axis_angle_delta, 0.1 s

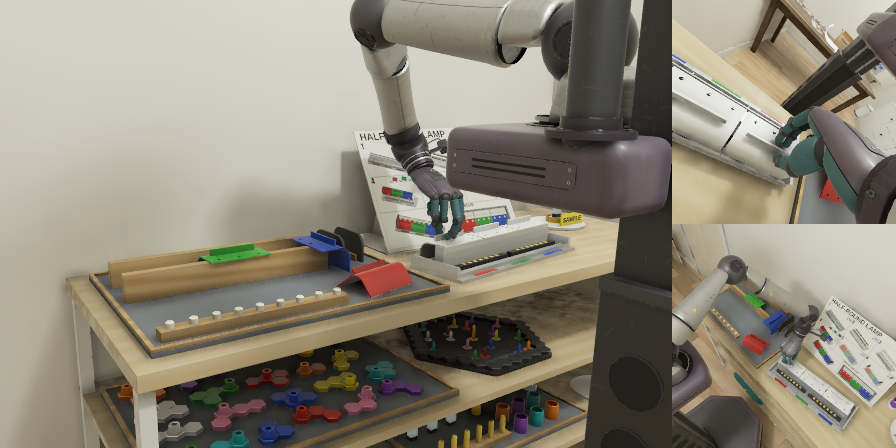R 468 -150 76, -5 -1 -100, -100 -6 5, 15, tips 15 32 124, 24 62 126, 6 62 125, -10 40 64, -21 39 59. Base. Camera -451 721 369, 82 -53 -22, -55 -84 1

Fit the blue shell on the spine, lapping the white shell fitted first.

position: 0.0 0.0 0.3; rotation: -0.06 0.13 0.99 0.3; gripper: 1.5; thumb: 0.0 0.0 0.0; index: 0.0 0.0 0.0; middle: 0.0 0.1 0.0; ring: 0.0 0.0 0.2; little: 0.0 0.0 0.1
